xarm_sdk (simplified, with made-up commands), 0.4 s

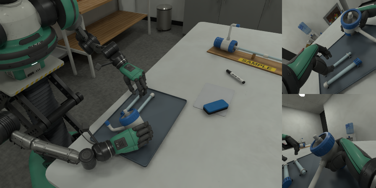R 553 33 64, 2 92 -39, 79 22 57, 41, tips 12 19 122, 20 77 123, 5 74 125, -12 80 122, -27 85 109. L 451 184 83, 26 -1 -97, -96 14 -26, 30, tips 15 -24 124, 23 -69 125, 6 -69 125, -10 -41 66, -21 -39 59. Base. Camera 858 -426 667, -42 66 -63, 86 51 -4
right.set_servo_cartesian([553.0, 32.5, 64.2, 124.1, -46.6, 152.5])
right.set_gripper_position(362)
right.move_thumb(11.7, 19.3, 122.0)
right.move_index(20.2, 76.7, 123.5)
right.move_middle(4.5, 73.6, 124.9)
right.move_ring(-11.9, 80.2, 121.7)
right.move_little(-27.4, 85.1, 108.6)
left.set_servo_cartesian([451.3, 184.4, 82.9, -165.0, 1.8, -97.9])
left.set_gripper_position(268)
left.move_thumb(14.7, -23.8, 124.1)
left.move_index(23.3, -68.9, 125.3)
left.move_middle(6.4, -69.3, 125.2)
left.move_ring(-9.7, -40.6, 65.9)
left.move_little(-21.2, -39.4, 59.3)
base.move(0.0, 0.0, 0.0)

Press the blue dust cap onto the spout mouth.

right.set_servo_cartesian([518.1, 33.6, 61.8, 137.2, -61.8, 141.2])
right.set_gripper_position(232)
right.move_thumb(15.2, 64.3, 105.3)
right.move_index(20.0, 50.3, 118.2)
right.move_middle(4.0, 62.4, 121.0)
right.move_ring(-12.2, 72.3, 120.6)
right.move_little(-26.8, 80.2, 109.4)
left.set_servo_cartesian([475.9, 248.4, 73.2, -176.9, -0.2, -91.7])
left.set_gripper_position(267)
left.move_thumb(14.8, -23.9, 124.1)
left.move_index(23.3, -68.9, 125.4)
left.move_middle(6.3, -69.4, 125.2)
left.move_ring(-9.5, -40.6, 66.5)
left.move_little(-21.0, -39.3, 59.4)
base.move(0.0, -0.1, 0.0)
